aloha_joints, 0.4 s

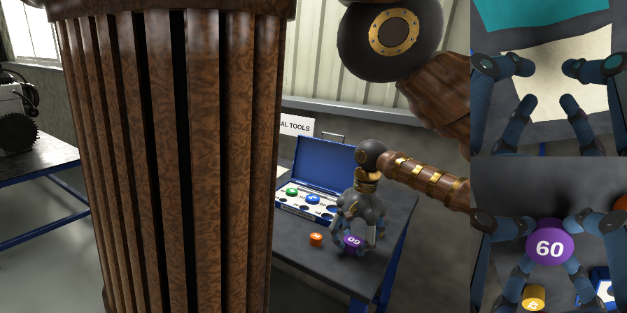R joints 66 53 -120 131 44 -95 24, 405 -155 32, 0 0 -100, 66 75 0, 53, tips 0 -35 178, 37 1 178, 0 38 178, -36 1 178. L joints 79 62 -91 115 64 -100 -20, 560 420 157, 0 0 -100, -58 82 0, 53, tips 0 36 179, 36 0 179, 0 -36 179, -36 0 179. Torso joints 419. Base. Camera -367 -380 579, 69 64 -36, 68 -73 1
[1.377, 1.081, -1.595, 2.012, 1.111, -1.749, -0.357, 0.27, 0.000, 0.036, 0.179, 0.036, 0.000, 0.179, 0.000, -0.036, 0.179, -0.036, 0.000, 0.179, 1.155, 0.927, -2.103, 2.279, 0.762, -1.652, 0.423, 0.27, 0.000, -0.035, 0.178, 0.037, 0.001, 0.178, 0.000, 0.038, 0.178, -0.036, 0.001, 0.178, 0.419, 0.000, 0.000, 0.000]

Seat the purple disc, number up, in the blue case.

[1.377, 1.081, -1.595, 2.011, 1.111, -1.749, -0.357, 0.27, 0.000, 0.036, 0.179, 0.037, 0.000, 0.179, 0.000, -0.036, 0.178, -0.037, -0.001, 0.179, 1.108, 0.929, -2.009, 2.310, 0.822, -1.723, 0.444, 0.19, 0.000, -0.010, 0.165, -0.001, 0.000, 0.158, 0.000, 0.002, 0.158, 0.000, 0.000, 0.158, 0.419, 0.000, 0.000, 0.000]
